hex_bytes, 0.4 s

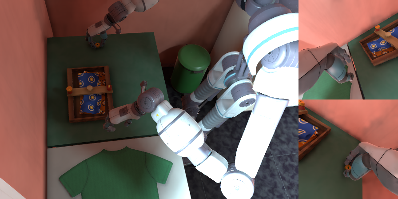R -154 1326 1108, 1 100 -1, -100 1 -8, 18, tips 21 37 153, 34 73 154, 9 77 154. L -5 1214 564, 1 100 0, 97 -1 25, 43, tips 21 -27 153, 34 -90 154, 9 -90 154. Base. Camera 1349, 9 86 50, 99 -11 0

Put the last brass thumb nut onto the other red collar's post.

8567EE5297FF7FF7ABF8B7FC7B98178088278057FB826808800800800800800800A2A800800800800800800800800800800800800
